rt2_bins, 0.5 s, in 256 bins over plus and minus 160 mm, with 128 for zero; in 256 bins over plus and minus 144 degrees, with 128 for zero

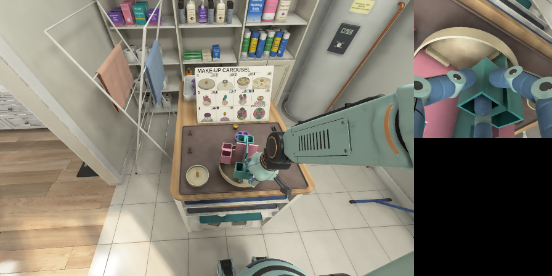R 322 20 990, 24 4 -97, -2 100 4, 17, tips 0 -17 146, 14 8 146, -15 9 146. Base. Camera 49 205 1533, 64 -4 -76, -6 -100 0

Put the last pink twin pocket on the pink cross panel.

0 118 93 160 125 127 128 225 128 128 129 128 128 128 128 128 128 128 128 128
